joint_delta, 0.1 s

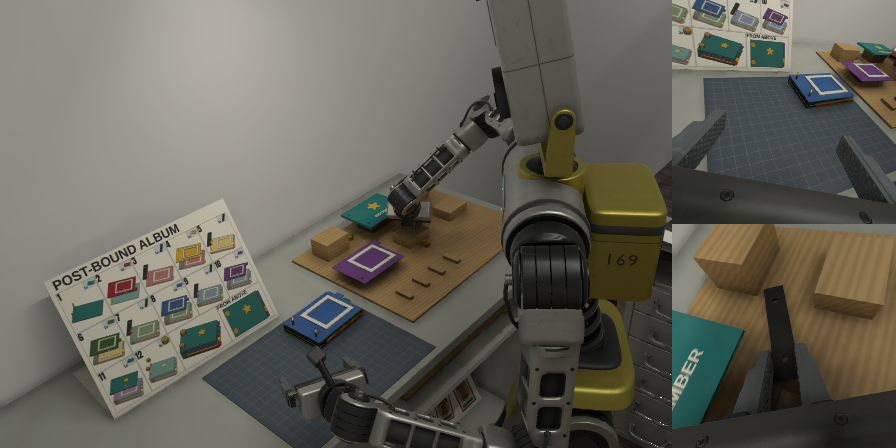R joints 56 74 -98 93 36 -79 -44, 331 -574 21, -4 -71 -71, -100 5 0, 23. L joints -4 9 11 114 -110 76 -61, 425 147 126, 50 -78 -37, -84 -54 0, 110. Torso joints 465. Base. Camera 134 1005 973, 22 -83 -51, -97 -21 -8

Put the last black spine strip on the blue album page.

R513519509526505482486487 B500500500
